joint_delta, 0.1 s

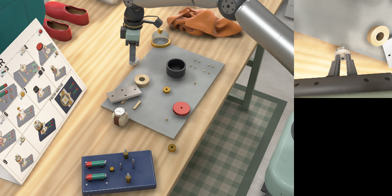R joints 16 64 18 51 -6 70 -32, 723 -65 45, -4 18 -98, -45 88 18, 13. Torso joints 514. Base. Camera 121 909 1027, 33 -60 -73, -87 -49 0

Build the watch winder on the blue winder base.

R495447503547505498517487
